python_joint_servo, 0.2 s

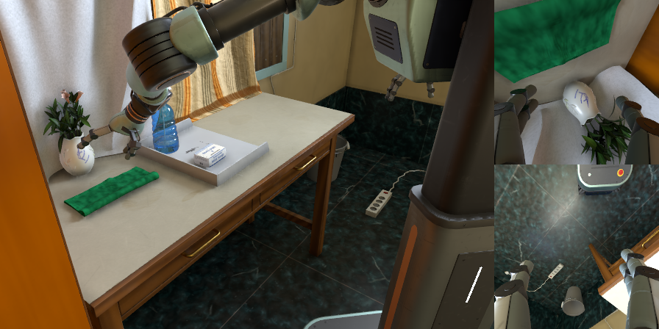R joints 27 0 87 0 -114 -90, 544 -237 161, 0 0 -100, 0 100 0, 126, tips 0 -75 146, 12 74 147, -12 74 147. L joints -26 66 85 18 -54 -41, 370 735 110, 23 65 -73, -49 72 48, 118, tips 0 68 145, 12 -67 146, -12 -66 146. Torso joints 775. Camera -599 475 588, 86 -12 -50, -13 -99 0
right.servo_j([0.473, 0.000, 1.525, -0.001, -1.998, -1.572])
right.gripper.move(0.126)
right.move_thumb(0.000, -0.075, 0.146)
right.move_index(0.012, 0.074, 0.147)
right.move_middle(-0.012, 0.074, 0.147)
left.servo_j([-0.446, 1.160, 1.488, 0.315, -0.941, -0.723])
left.gripper.move(0.118)
left.move_thumb(0.000, 0.068, 0.145)
left.move_index(0.012, -0.067, 0.146)
left.move_middle(-0.012, -0.066, 0.146)
torso.move(0.775)

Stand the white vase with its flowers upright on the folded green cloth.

left.servo_j([-0.429, 1.100, 1.495, 0.097, -0.934, -0.394])
left.move_middle(-0.012, -0.066, 0.147)
